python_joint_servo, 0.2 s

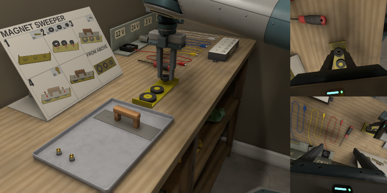R joints 116 35 -101 72 -72 100 -143, 694 -290 254, 0 0 -100, 0 100 0, 128. L joints 105 6 -108 91 105 -74 -20, 575 -65 41, 0 0 -100, -98 19 0, 38. Torso joints 627. Camera 338 875 473, 28 -83 -48, -95 -32 0
right.servo_j([2.016, 0.614, -1.757, 1.258, -1.251, 1.751, -2.502])
right.gripper.move(0.128)
left.servo_j([1.825, 0.101, -1.888, 1.593, 1.826, -1.286, -0.344])
left.gripper.move(0.038)
torso.move(0.627)

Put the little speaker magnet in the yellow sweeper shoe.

left.servo_j([1.825, 0.105, -1.888, 1.597, 1.825, -1.286, -0.345])
left.gripper.move(0.028)
